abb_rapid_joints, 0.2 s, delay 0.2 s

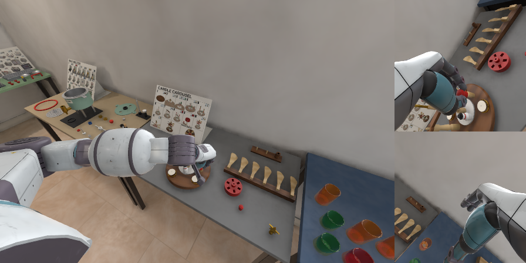R joints 1 113 15 120 91 -56 42, 560 -409 1332, 0 0 -100, 100 0 0, 119, tips 21 -14 152, 30 130 154, 6 130 155. L joints 55 55 -70 134 26 -78 42, 507 144 982, 13 24 -96, -87 49 1, 8, tips 22 -45 152, 34 -75 154, 8 -73 153. Torso joints 568. Base. Head 18 42. Camera 108 26 1555, 71 23 -67, 31 -95 0
T_ROB_R: MoveAbsJ [1.3,113.3,15.0,120.2,90.8,-55.7,41.6], vmax, fine, tool0;
T_ROB_R: g_MoveTo 119.0;
T_ROB_R: Set_thumb [21.3,-13.5,151.9];
T_ROB_R: Set_index [29.9,129.6,153.6];
T_ROB_R: Set_middle [5.7,130.3,154.5];
T_ROB_L: MoveAbsJ [54.5,54.5,-70.1,134.2,26.2,-78.1,41.6], vmax, fine, tool0;
T_ROB_L: g_MoveTo 8.3;
T_ROB_L: Set_thumb [22.0,-45.0,151.8];
T_ROB_L: Set_index [34.1,-74.8,153.6];
T_ROB_L: Set_middle [8.1,-72.6,153.0];
Set_torso [567.8];
Set_base [0.0,0.0,0.0];
Set_head [18.0,42.0];

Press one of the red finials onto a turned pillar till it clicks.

T_ROB_R: MoveAbsJ [1.1,113.4,15.0,120.1,90.8,-55.6,41.6], vmax, fine, tool0;
T_ROB_R: Set_thumb [21.3,-13.4,152.0];
T_ROB_L: MoveAbsJ [60.8,61.7,-65.2,132.4,39.9,-75.2,34.3], vmax, fine, tool0;
T_ROB_L: g_MoveTo 0.0;
T_ROB_L: Set_thumb [22.7,-71.2,140.8];
T_ROB_L: Set_index [31.2,-60.3,147.9];
T_ROB_L: Set_middle [7.9,-61.4,147.9];
